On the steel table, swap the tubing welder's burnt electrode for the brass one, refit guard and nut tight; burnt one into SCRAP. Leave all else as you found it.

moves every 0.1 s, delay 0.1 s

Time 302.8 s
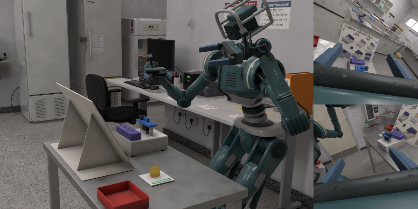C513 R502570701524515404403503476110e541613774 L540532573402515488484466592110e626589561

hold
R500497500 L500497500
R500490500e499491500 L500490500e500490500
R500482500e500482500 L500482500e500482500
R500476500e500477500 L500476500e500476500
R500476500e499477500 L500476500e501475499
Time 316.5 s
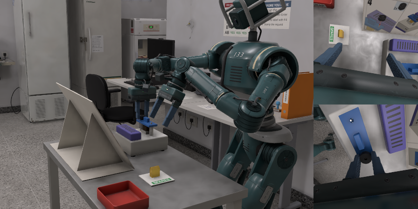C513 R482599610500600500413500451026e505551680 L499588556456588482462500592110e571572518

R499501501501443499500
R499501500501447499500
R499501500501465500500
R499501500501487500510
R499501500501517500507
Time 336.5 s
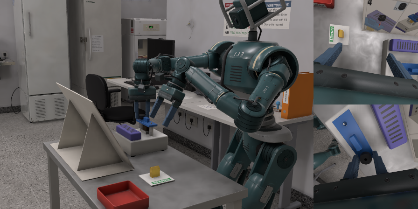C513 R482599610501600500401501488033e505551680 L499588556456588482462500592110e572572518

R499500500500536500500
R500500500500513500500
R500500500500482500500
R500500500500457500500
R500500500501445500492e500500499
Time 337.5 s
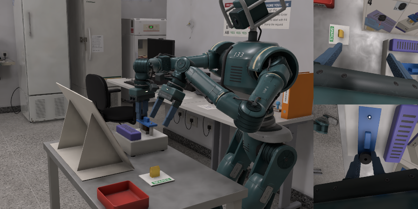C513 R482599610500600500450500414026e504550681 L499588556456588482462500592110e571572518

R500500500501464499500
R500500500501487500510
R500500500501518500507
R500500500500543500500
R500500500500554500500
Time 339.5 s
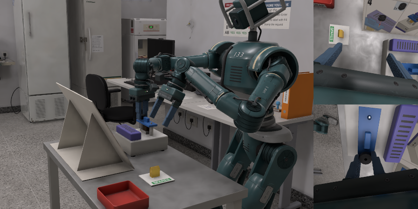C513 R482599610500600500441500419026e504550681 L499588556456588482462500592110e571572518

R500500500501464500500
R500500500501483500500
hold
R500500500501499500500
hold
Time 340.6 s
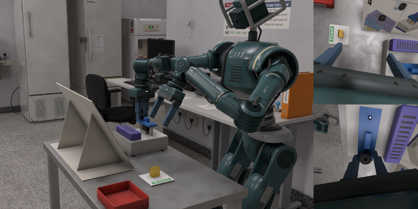C513 R482599610500600500427500432033e505551680 L499588556456588482462500592110e572572518

R500499500500557500500
R500500500500556500500
R500500500500553501486
R500500500500536501500
R500500500500513500500
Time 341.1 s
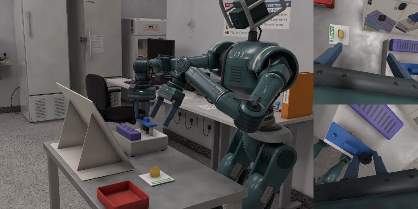C513 R482599610500600500403500524028e505552680 L499588556456588482462500592110e572572518

R500500500500482500500
R500500500500457500500
R500500500500446499492
R500500500500444499500
R500500500501443499500
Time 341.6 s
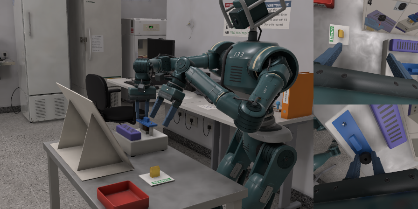C513 R482599610500600500405500470026e505551680 L499588556456588482462500592110e572572518

R500501500501443499500
R500501500501444499500
R500501500501447499500
R500501500501464499500
R500501500501487500510
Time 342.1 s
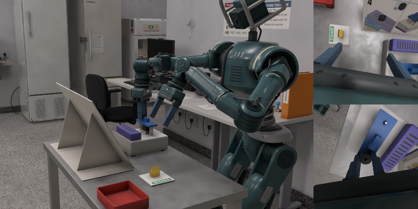C513 R482599610500600500477499403026e504549681 L499588556456588482462500592110e572572518

R500501500501517500507
R500500500500543500500
R500499500500555500500
R500500500500557500500
R500500500500556500500
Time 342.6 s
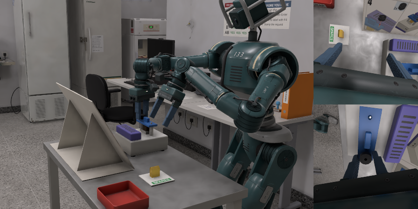C513 R482599610500600500427500432033e504550680 L499588556456588482462500592110e572572518

R500500500499556500500
R500500500499557500500
R500500500500554500486e501507499
R500500500500536500500
R500500500500513501500
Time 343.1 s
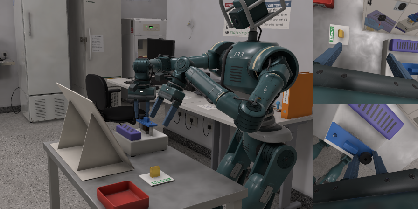C513 R482599610501600500404501528027e505552680 L499588556456588482462500592110e572572518

R500500500500482500500
R500500500500457500500
R500500500501445500492
R500500500501443500500
R500500500500443500500
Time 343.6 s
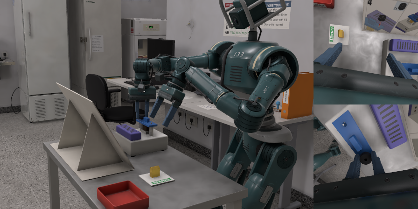C513 R482599610500600500409500459027e505551680 L499588556456588482462500592110e572572518

R499500500500444500500
R499501500501444500500
R499501500501447500500
R499501500500464500500
R499501500500487500510
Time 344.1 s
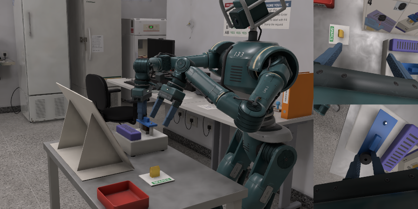C513 R482599610500600500473500404026e504549680 L499588556456588482462500592110e572572518

R499501500500517500507
R500500500500543500500
R500500500500555500500
R500500500500556500500
R500500500500556500500
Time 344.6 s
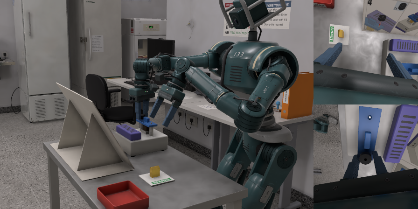C513 R482599610500600500426500432033e504550680 L499588556456588482462500592110e572572518

R500500500500557500500
R500500500499557500500
R500500500499553501486
R500500500500536501500
R500500500500513500500
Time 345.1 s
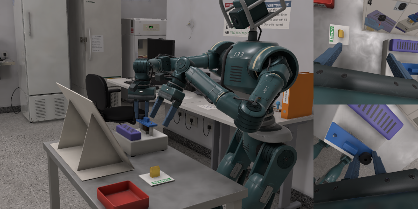C513 R482599610500600500404500528027e505551680 L499588556456588482462500592110e572572518

R500500500500482500500
R500500500500457500500
R500500500501445500492e500499499
R500500500501443500500
R500500500501443500500
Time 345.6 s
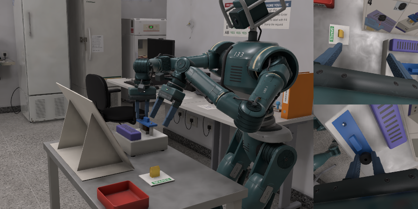C513 R482599610500600500409500459027e505551680 L499588556456588482462500592110e572572518

R500500500501444500500
R500500500501444499500
R500500500501447499500
R500500500501464500500
R500500500501483500500
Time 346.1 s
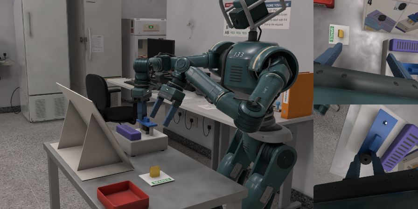C513 R482599610500600500473500404026e504549681 L499588556456588482462500592110e571572518

hold
hold
hold
R500500500500523500510
R500500500500546500507
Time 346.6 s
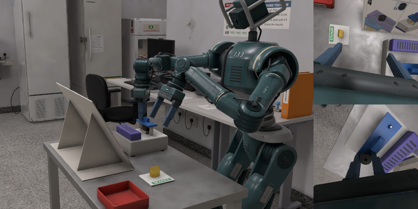C513 R482599610500600500469499405028e504549681 L499588556456588482462500592110e571572518

R500500500500555500500
R500500500500556500500
R500500500500557500500
R500500500500557500500
R500501500500557500500
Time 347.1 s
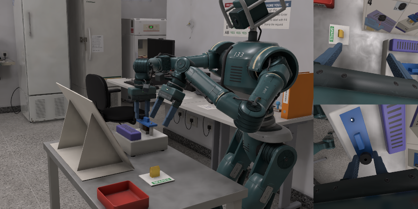C513 R482599610500600500405500468033e505550680 L499588556456588482462500592110e571572518

R500501500499553500486e501508501
R500500500499536500500
R500500501500513500500
R500500500501482500500
R500500500501457500500
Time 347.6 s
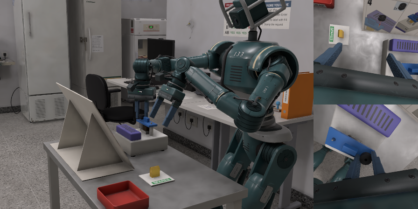C513 R482599610500600500404500526027e505552680 L499588556456588482462500592110e572572518

R500500500500445500492
R500500501500443500500
R500500501500443500500
R499500501501444500500
R499500500501444500500
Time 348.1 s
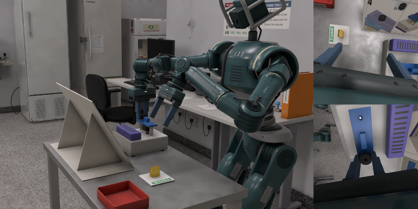C513 R482599610500600500426500433026e505550681 L499588556456588482462500592110e572572518

R499500500501447500500
R499500500501464500500
R499500500501487500510
R500500500500518500507
R500500500500542500500
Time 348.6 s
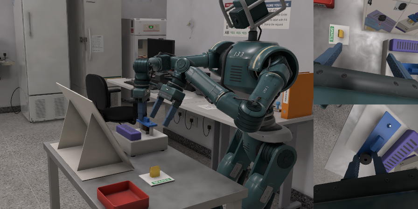C513 R482599610500600500475500403036e504549680 L499588556456588482462500592110e572572518

R500500500500554500500
R500500500500557500500
R500500500499557501500
R500500500499557501500
R500500500500556500500
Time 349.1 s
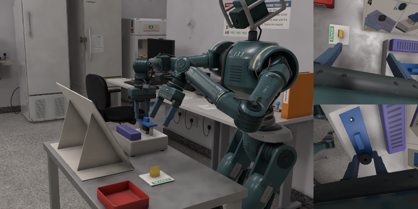C513 R482599610500600500405500468033e505550680 L499588556456588482462500592110e572572518

R500500500500553500486
R500500500500536500500
R500500500500513500500
R500500500500482500500
R500500500500457500500
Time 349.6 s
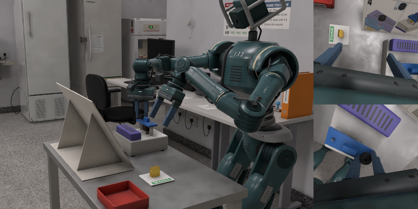C513 R482599610500600500402500519027e505551680 L499588556456588482462500592110e572572518

R500500500500445500492
R500500500500444500500e500501501
R500500500500444500500
R500500500501444500500
R500500500501443500500
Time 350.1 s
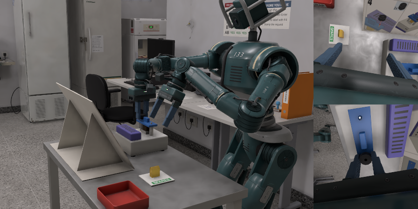C513 R482599610500600500425500434026e505551680 L499588556456588482462500592110e572572518

R500500500500446499500
R500500501500464499500
R499500501500483500500
hold
hold
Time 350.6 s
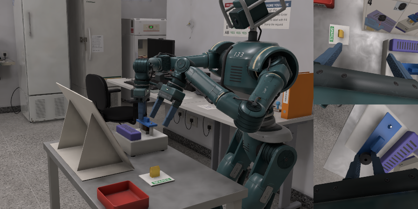C513 R482599610500600500482500402026e504549681 L499588556456588482462500592110e572572518

hold
R500499500
R500497500
R500496500
R500495500
R500495500
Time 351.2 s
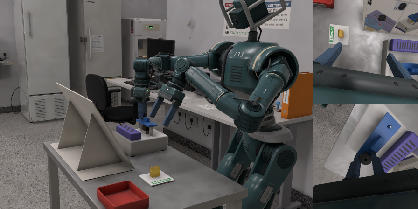C513 R482598610500600500482500402026e504549681 L499588556456588482462500592110e571572518

R500495500
R500497500
hold
R500500500
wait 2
R497489501
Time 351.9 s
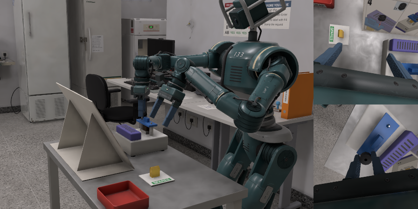C513 R482596610500600500482500402026e504548680 L499588556456588482462500592110e571572518

R494480502500501500500
R492480502499506499500
R491486502497512498500
R490490502495516497500
R489491502495518496500
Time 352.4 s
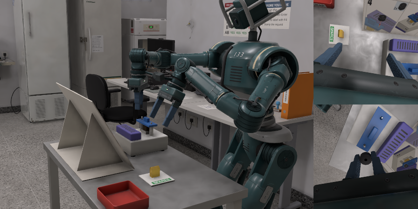C513 R479588611502600497470498405026e504545681 L499588556456588482462500592110e572572518

R488491502495519496500
R487491503495518497500
R485491504495518497500
R483493504495519497500 L500500502499500500460
R482496503495519497500 L498499509499499500460e493497503
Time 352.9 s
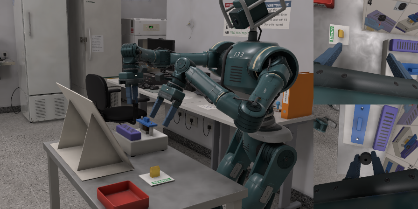C513 R471583613506599485436492423026e504544684 L499588556456588481462500592109e571572518

R482499504495518496500 L495499518500498501460e486492506
R482502505495518496500 L492498528500497501460e478487510
R482503504495518497500 L491498537500497501460e471483516
R484504503495518497500 L489498544500497501464e467477520
R486505503494519497500 L488498548500496501500e464473526
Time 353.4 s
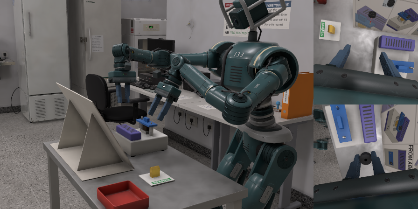C513 R461584614506596474414492450026e504546686 L495588572455587479457500590064e559565524

R487505503495519497500 L487497549499496501500e464468530
R487505502495518497500 L488498549499496501500e467467533
R486506502495518497500 L490498543500496501500e473470533
R486508503495519497500 L491498536500497501500e480476529
R486508503495519497500 L493498527500498501500e486486524
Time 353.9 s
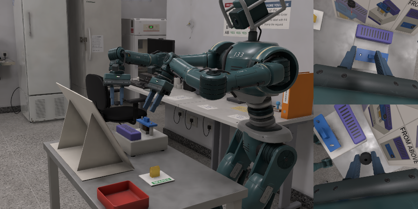C513 R454587616501593464402494483026e504549689 L488586596455585474450500587046e543549541

R486508503495518497500 L496499519e491494517
R486508503495516497500 L498500509
R488507502496514497500
R491506502497510498500
R494504501498507499500 L500500500
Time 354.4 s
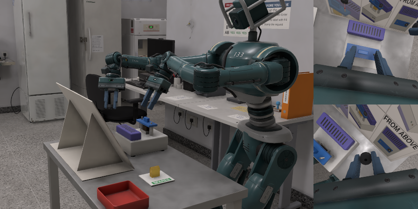C513 R448591617495590458400499509026e504552691 L487586601455585474450500586046e540548546

R497502501
hold
hold
L500510499
L499521498
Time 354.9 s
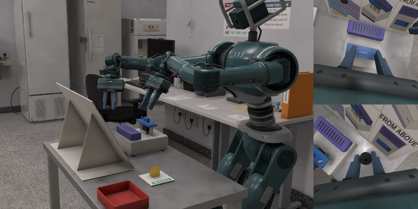C513 R447592618494590457401500514026e504552691 L487587601455585474450500586046e540548545

L499525497
L500522498
L500518500
L500513500
L500507500
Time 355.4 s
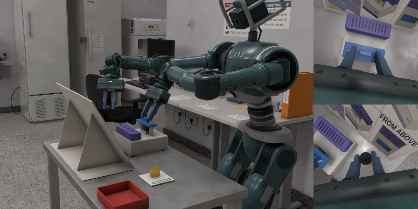C513 R447592618494590457401500514026e504552691 L487598600455585474450500587046e541554545

hold
hold
L500500500500500500460
L500500500500500500460
L500500500500500500460
L500500500500500500464
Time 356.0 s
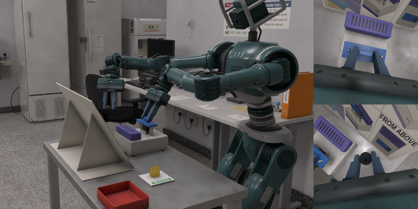C513 R447592618494590457401500514026e504552691 L487599600455585474450500587032e541554545

hold
hold
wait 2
L500491500
L500482500
L501475499
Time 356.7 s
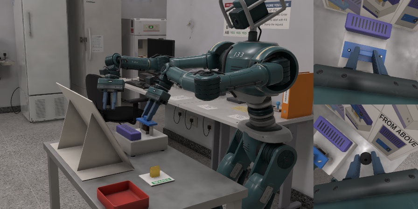C513 R447592618494590457401500514026e504552691 L487596600455585474450500587031e541554545

L501472497
L503469490
L506469481e508477482
L510480468e517477470
L513494459e524489462
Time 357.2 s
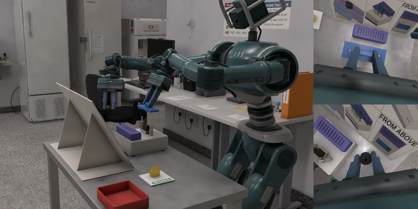C513 R447592618494590457401500514026e504552691 L489581592455585474450500587031e545543537

L514511456e527505462
L514523458e529510465
L513533463e529515469
L511538467
L509543473
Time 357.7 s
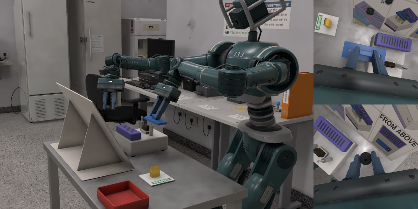C513 R447591618494590457401500514026e504552691 L496593571455585474450500587031e560548520

L507546478
L505547484
L503546489
L502541493
L501533497e502512501
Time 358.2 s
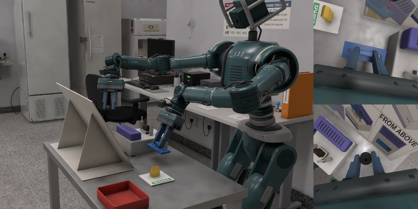C513 R447592618494590457401500514026e504552691 L499618562455585474450500587031e567559516

L501523500e500507501
L500514501500500500513
L500506500
hold
hold
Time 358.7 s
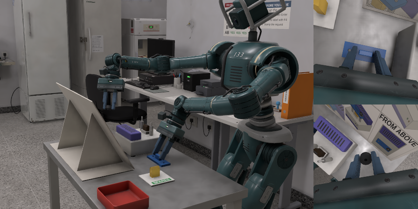C513 R447592618494590457401500514026e504552691 L499625562455585474450500587044e567562517

L500500500
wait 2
L500492500
L500483500
L500475500
L500471502
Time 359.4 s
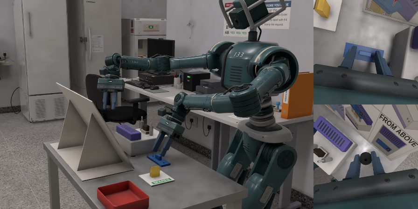C513 R447592618494590457401500514026e504552691 L499619562455585474450500587044e567559516

L498463505
L497458509
L495456515e486479507
L493458523500500500494e480480513
L489466532e472484523
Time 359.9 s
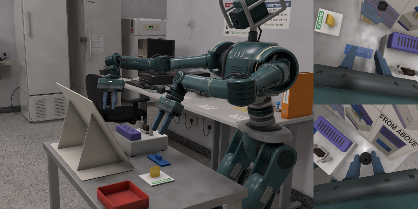C513 R447592617494590457401500514026e504552691 L497597569455585474450500587041e561550519

L486477540
L485489544
L485497546500500501500
L486504542
L488507535
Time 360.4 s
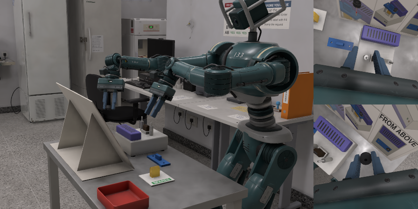C513 R447592618494590457401500514026e504553691 L489591591454585473450500586038e545548537

L491508526
L495506518500500501500
L498503509
hold
hold
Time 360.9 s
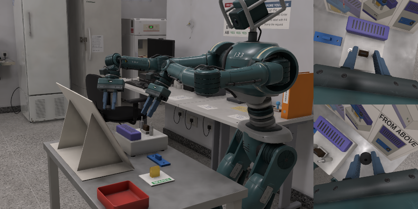C513 R447592618494590457401500514026e504553691 L487594600454585473449500586038e541549544

L499508500
L499515500
L500520500
L500520500
L500518500
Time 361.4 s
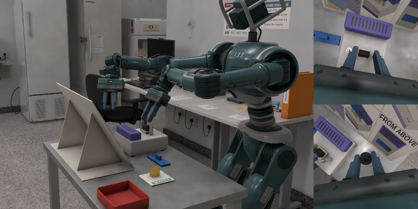C513 R447592618494590457401500514026e504553691 L487600600454584473450500586038e541552544

L500516500
L500513500
L500510500
L500506500
hold
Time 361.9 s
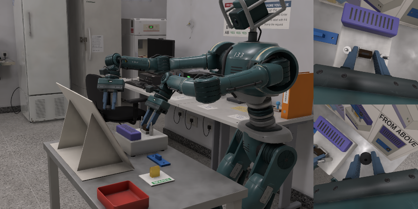C513 R447592618494590457401500514026e504553691 L486607600454584473450500586038e541556545

hold
L500500500500500500462
hold
hold
hold
hold
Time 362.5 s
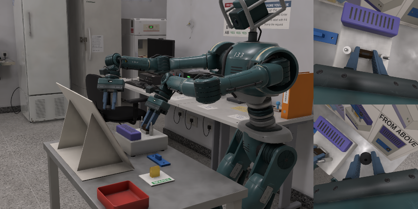C513 R447592618494590457401500514026e504553691 L486608600454584473450500586030e541556545

hold
L500491500
L500482500
L500474500
L500470500
L500461499e498476500
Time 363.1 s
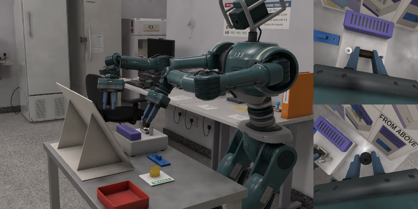C513 R447592618494590457401500514026e504553691 L486600600454584473450500586029e541553545

L500454497
L499451490
L498452481
L496460469
L495471459
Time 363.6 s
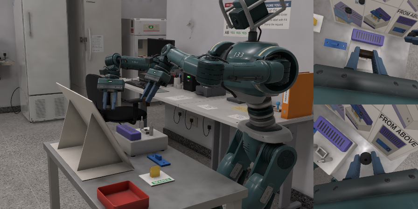C513 R447592618494590457401500514026e504553691 L486576594454585473450499586029e542541541

L494485451499499501500
L493496448
L493505447499499502500
L494511448499498502500
L494515449
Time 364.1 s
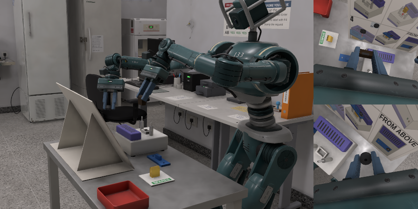C513 R447592618494590457401500514026e504553691 L483572567453583472448500586029e553539526

L494517450499499501500
L494520451499499502500
L494522451499498502500
L494522452e520507486
L495522452499499501500e519506488
